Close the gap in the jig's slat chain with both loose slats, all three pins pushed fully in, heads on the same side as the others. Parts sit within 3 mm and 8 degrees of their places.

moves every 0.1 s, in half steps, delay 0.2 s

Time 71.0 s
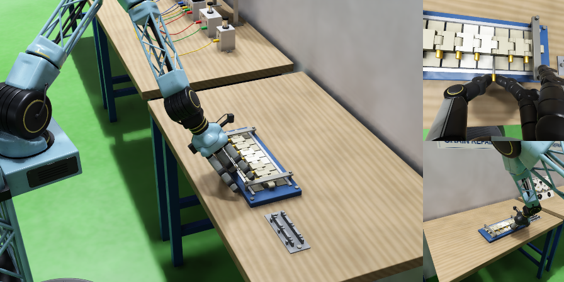C533 R505774627550586508533490406005t500485675i530599675m500514677r470598676e418629681

R508498503500500503500
R508498503498500503500
R508498503
R506498502499500502500
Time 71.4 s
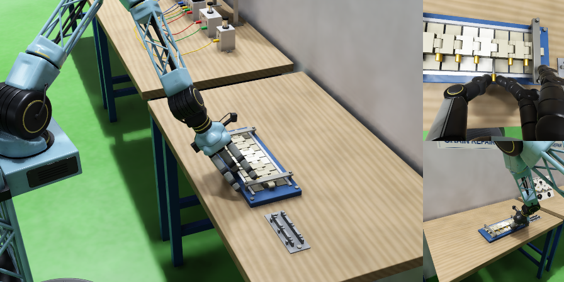C533 R507773628548587508533490406005t500485675i530599675m500514677r470598676e419628679

R504500501
hold
hold
Rt500508497m500486495
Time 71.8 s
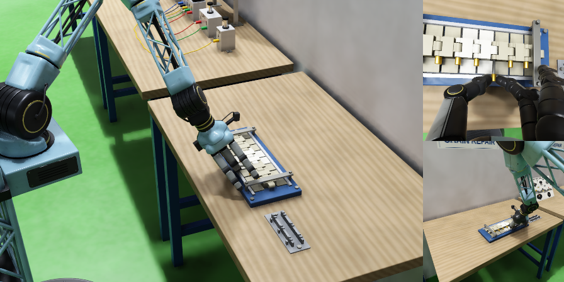C533 R508773628547588507533489406005t500485675i530599675m500514677r470598676e419627678

Rt500499500m500499500
Rm500501500
R500500500t500499500
Rt500499500m500500499
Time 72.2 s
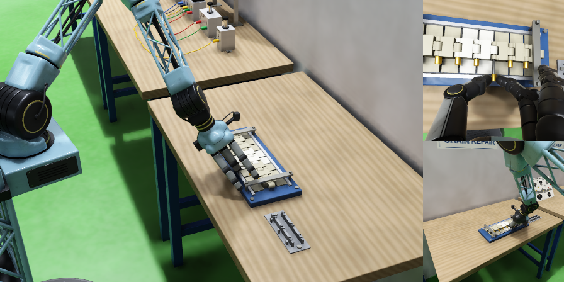C533 R508773628547588507533489406007t500485675i530599675m500515678r470598676e419627678

Rt500498500m500500499
Rt500495500m500503499
Rt500495500
Rt500495500
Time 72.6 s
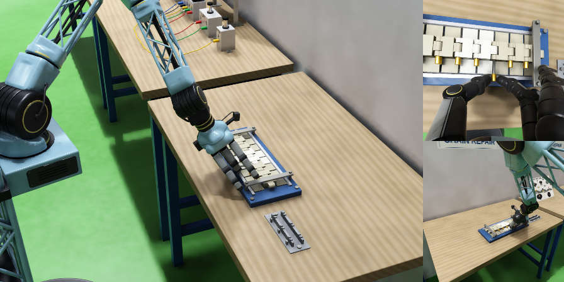C533 R508773628547588507533489406010t500483675i530599675m500517677r470598676e419627678

Rm500500501
hold
Rm500499500
R492498497502502501500
R479498491
